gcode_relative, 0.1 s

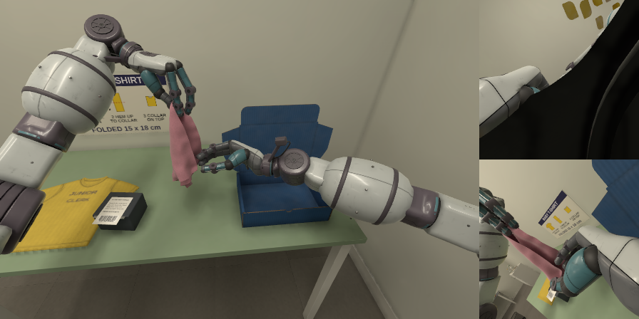R 728 48 1028, -25 96 -14, 97 25 0, 31, tips 22 32 153, 30 84 155, 6 84 155. L 758 99 1180, -24 -36 -90, 29 86 -42, 0, tips 13 -51 151, 29 -56 152, 6 -65 156. Base. Head -5 35. Camera 232 -8 1381, 82 -7 -57, -9 -100 0

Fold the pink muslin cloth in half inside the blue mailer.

T1 G91 G1 X-0.8 Y2.5 Z-0.5 A0.0 B0.0 C0.0 S31.0
